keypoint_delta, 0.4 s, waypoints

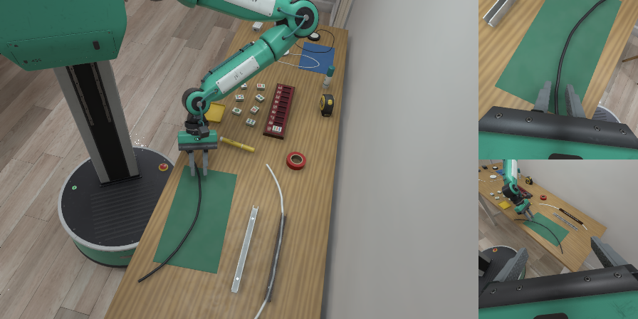R -393 471 284, 79 53 30, 50 -28 -82, 110. L -56 854 611, 7 83 -55, -99 0 -12, 25. Camera 1695, 6 79 61, 100 -8 0

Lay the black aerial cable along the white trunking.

R500500500 L502524483499500501499500500
